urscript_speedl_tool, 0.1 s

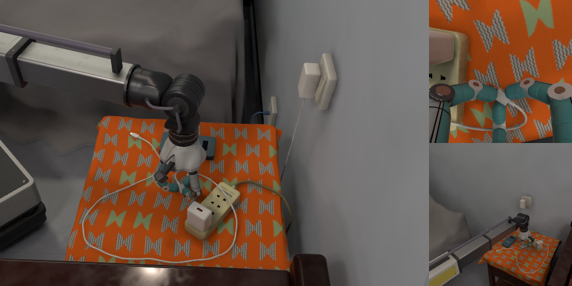R -21 802 585, 0 99 -15, -56 13 82, 14, tips 0 -13 132, 14 7 132, -15 6 133. Camera 1382, 5 74 67, 100 -6 0

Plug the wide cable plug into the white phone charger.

speedl(in_tool([0.003, 0.005, 0.002, -0.53, 0.01, -0.47]), a=5)
rq_move(255)
set_thumb([0.000, 0.000, 0.000])
set_index([0.000, 0.000, 0.000])
set_middle([0.000, 0.000, 0.000])
